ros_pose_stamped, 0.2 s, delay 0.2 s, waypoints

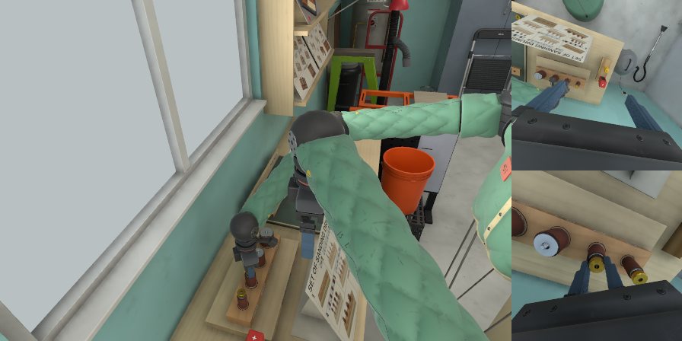R 834 133 146, -1 0 -100, -50 87 1, 27. L 619 318 583, 0 0 -100, 0 100 0, 110. Base. Camera 581 770 1058, 25 -77 -59, -96 -26 -6
right_pose: {position: {x: 0.8337, y: 0.1334, z: 0.1458}, orientation: {x: 0.260, y: -0.966, z: -0.002, w: 0.003}}
right_gripper: {position: 0.0268}
left_pose: {position: {x: 0.6192, y: 0.3184, z: 0.5827}, orientation: {x: 0.000, y: -1.000, z: 0.000, w: 0.001}}
left_gripper: {position: 0.1100}
base: {forward: 0.0000, left: 0.0000, turn_left: 0.000}

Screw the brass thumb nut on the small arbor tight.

right_pose: {position: {x: 0.8339, y: 0.1333, z: 0.1453}, orientation: {x: -0.167, y: -0.986, z: -0.001, w: -0.001}}
right_gripper: {position: 0.0000}
left_pose: {position: {x: 0.6194, y: 0.3184, z: 0.5830}, orientation: {x: 0.000, y: -1.000, z: -0.001, w: 0.001}}
base: {forward: 0.0004, left: 0.0003, turn_left: 0.000}
